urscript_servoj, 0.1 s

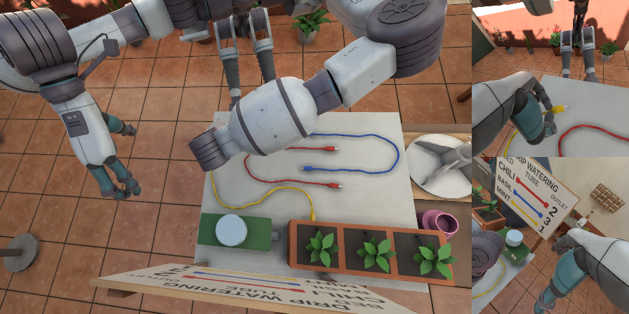R joints 138 71 -64 118 -97 95 -135, 645 -345 347, 0 0 -100, 100 0 0, 119, tips 21 -14 152, 30 130 154, 6 130 155. L joints 145 7 -111 97 -41 77 105, 528 -134 63, 3 33 -95, 90 40 16, 0, tips 24 -43 134, 28 -67 136, 9 -56 78. Torso joints 279. Base. Camera 865 -83 792, -36 -7 -93, 17 98 -14
servoj([2.4023, 1.2341, -1.1228, 2.0566, -1.6865, 1.6586, -2.3570]) # right
rq_move(0) # right
set_thumb([0.021, -0.014, 0.152]) # right
set_index([0.030, 0.130, 0.154]) # right
set_middle([0.006, 0.130, 0.155]) # right
servoj([2.5342, 0.1146, -1.9438, 1.6950, -0.7070, 1.3453, 1.8296]) # left
rq_move(255) # left
set_thumb([0.024, -0.043, 0.134]) # left
set_index([0.028, -0.067, 0.136]) # left
set_middle([0.009, -0.056, 0.078]) # left
set_torso([0.279])
set_base([0.000, 0.000, 0.0000])

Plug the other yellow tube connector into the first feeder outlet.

servoj([2.5540, 0.0898, -1.9435, 1.6985, -0.7826, 1.3913, 1.7330]) # left
set_thumb([0.026, -0.055, 0.129]) # left
set_index([0.030, -0.057, 0.131]) # left
set_base([0.000, 0.000, 0.0001])
